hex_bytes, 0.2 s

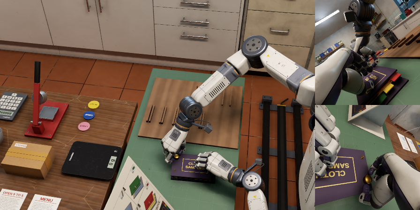R 23 1279 982, 0 100 1, -68 1 -73, 13, tips 17 27 107, 17 67 107, 7 44 74, -10 40 66, -21 39 59. L 128 1255 935, -56 71 43, 56 70 -44, 14, tips 15 -33 123, 21 -62 126, 4 -62 125, -12 -63 122, -28 -65 109. Base. Camera 1304, -3 71 71, 100 4 0

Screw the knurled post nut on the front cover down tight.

8088057FE8037FF5D6DC480080080080080080080080080080080080080080080080080080080080080095E800800800800800800800800800800800800800800800800800800
